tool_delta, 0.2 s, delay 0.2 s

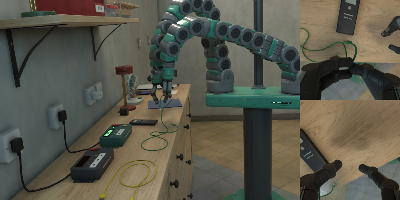R 24 388 1686, -1 100 -9, 69 7 72, 67, tips 0 -24 145, 12 96 134, -12 24 147. L 60 332 1551, -10 98 18, 13 -17 98, 0, tips 0 8 130, 12 -3 131, -12 -3 130. Camera 1279, -2 22 98, 100 8 0

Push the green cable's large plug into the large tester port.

R444446508501482479500t500500500i500500500m500500499 L493466488495506441501t500497498i500502499m500501499
